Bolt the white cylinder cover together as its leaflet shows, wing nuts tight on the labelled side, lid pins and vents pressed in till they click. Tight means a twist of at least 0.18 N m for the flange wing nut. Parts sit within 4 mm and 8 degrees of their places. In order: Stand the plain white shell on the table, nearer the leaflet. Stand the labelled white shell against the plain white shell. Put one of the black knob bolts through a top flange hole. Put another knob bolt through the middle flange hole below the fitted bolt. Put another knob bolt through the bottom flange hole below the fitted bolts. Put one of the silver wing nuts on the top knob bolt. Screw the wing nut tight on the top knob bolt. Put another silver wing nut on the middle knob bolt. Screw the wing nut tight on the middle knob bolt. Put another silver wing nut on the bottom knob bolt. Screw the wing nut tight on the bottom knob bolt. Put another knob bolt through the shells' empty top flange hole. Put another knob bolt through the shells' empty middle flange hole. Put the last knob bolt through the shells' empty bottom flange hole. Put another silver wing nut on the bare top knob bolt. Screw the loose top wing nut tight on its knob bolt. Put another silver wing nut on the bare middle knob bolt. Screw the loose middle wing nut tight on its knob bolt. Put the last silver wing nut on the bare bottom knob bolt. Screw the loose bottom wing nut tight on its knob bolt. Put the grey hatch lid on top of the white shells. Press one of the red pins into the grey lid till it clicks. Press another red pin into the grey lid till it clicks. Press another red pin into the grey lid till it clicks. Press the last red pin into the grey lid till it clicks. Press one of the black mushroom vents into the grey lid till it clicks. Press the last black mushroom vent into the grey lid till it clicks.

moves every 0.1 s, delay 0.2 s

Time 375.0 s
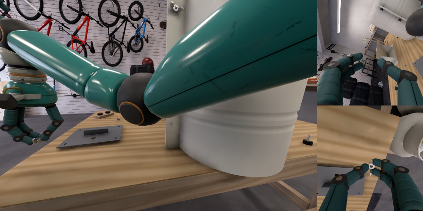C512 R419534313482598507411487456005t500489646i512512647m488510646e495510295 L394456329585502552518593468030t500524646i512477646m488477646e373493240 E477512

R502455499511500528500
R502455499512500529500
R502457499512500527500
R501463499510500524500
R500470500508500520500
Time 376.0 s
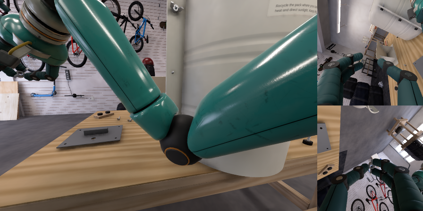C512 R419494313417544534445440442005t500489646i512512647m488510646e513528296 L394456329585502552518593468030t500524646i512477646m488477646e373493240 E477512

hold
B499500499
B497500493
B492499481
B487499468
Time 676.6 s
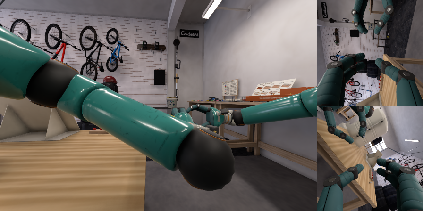C503 R533520363401496490499410543028t500477645i512522647m488522646e605496302 L516522342500499600500600501022t500520645i512481647m488481647e445494301 E492503

B500476466
B500479470
B500482474
B500485479
B500489485
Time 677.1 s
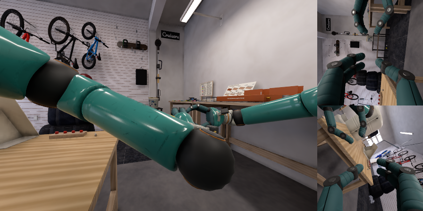C503 R533520363401496490499410543028t500477645i512522647m488522646e606496301 L516522342500499600500600501022t500520645i512481647m488481647e446494301 E492503

B500494491
B500497496
B504497499
B513493500
B524487500
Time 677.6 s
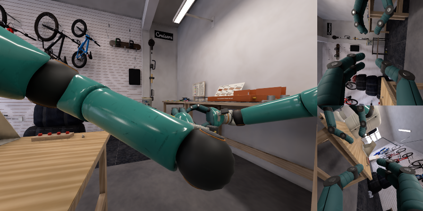C502 R533520363401496490499410543028t500477645i512522647m488522646e608496300 L516521342500499600500600501022t500520645i512481647m488481647e448494302 E492503

B533481500
B541477500
B547474499
B551471499
B554469500
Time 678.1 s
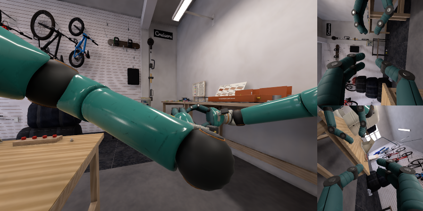C502 R533520363401496490499410543028t500477645i512522647m488522646e607496298 L516521342501499600500600501022t500520645i512481647m488481647e447494299 E492503

B556468500
B556469500
B553470499
B548473499
B542476500
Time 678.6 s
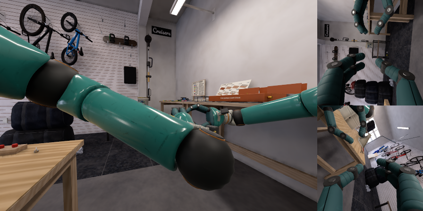C503 R533520363401496490499410544028t500477645i512522647m488522646e607496297 L516522342500499600500600501022t500520645i512481647m488481647e447494299 E492503

B535480500
B527485500
B517491500
hold
hold
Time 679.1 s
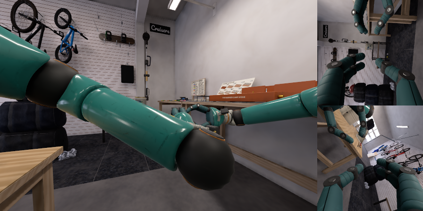C503 R533520363401496490499410544028t500477645i512522647m488522646e608496299 L516522342500499600500600501022t500520645i512481647m488481647e448494301 E492503

hold
hold
hold
hold
hold
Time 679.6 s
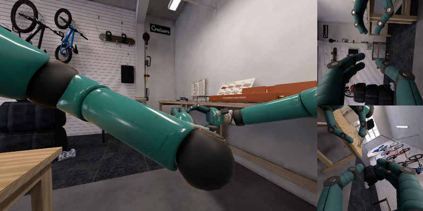C503 R533520363401496490499410543028t500477645i512522647m488522646e608496300 L516522342501499600500600501022t500520645i512481647m488481647e448494302 E492503

E507500
E529502
E561503
E593505
E614506
E618507
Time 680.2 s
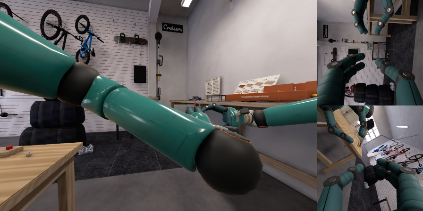C503 R554520356400496506506410543028t500477645i512522647m488522646e619496282 L534521338516499599500600501022t500520645i512481647m488481647e461494309 E501503

E604506
E573504
hold
hold
hold
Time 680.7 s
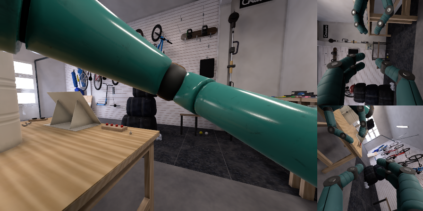C505 R614519309418496557528410533028t500477645i512522647m488522646e631495213 L587521304565499576501600501022t500520645i512481647m488481647e510493317 E532505

hold
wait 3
E500497
E500492
E500489
hold
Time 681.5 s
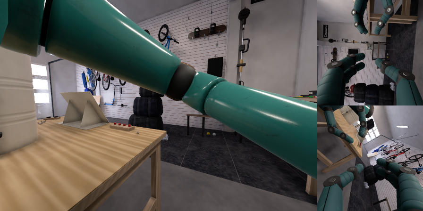C504 R617519305420496560529410532028t500477645i512522647m488522646e631495208 L590521301568499574501600501022t500520645i512481647m488481647e513493317 E534505

hold
hold
hold
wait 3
L495498504499501502500
L489496509498502504500
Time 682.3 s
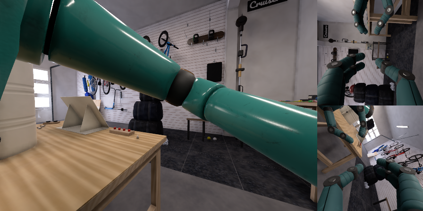C502 R617520305420496560529410532028t500477645i512522647m488522646e631496208 L590522301568499574501600501022t500520645i512481647m488481647e513494317 E534503

L481494518497502506500
L473492525496503509500e469478532
L465490531495505512500e456469538
L459489536494506514500e443464539
L457490538493506514500e432462536
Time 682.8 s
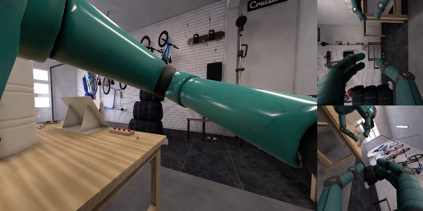C502 R617520305420496560529410532028t500477645i512522647m488522646e631496208 L580519310570512570488599495022t500520645i512481647m488481647e504488327 E534503

L457492538493506515500e427463526
L457494539493506515500e421463517
L457497539492506515500e419463507
L457499539492506515500e421467496
L457500539493506515500e427472488
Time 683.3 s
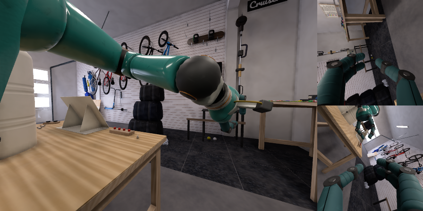C502 R617520305420496560529410532028t500477645i512522647m488522646e631496208 L556515331571540558460591485022t500520645i512481647m488481647e467468344 E534503

L458502539493506515500
L461503537493505514500
L463505535494505513500
L466506533494505512500
L468507531495505512500
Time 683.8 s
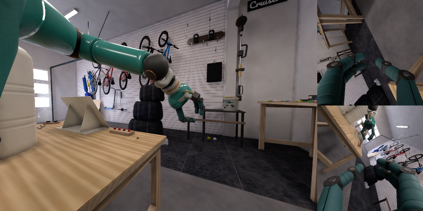C502 R617520305420496560529410533028t500477645i512522647m488522646e631496208 L533517352561566544436574479022t500520645i512481647m488481647e429455337 E534503

L469508530495505512500
L468510530495505512500
L467512531495505512500
L465515533494505513500e499499499
L464517534494505514500e504499502
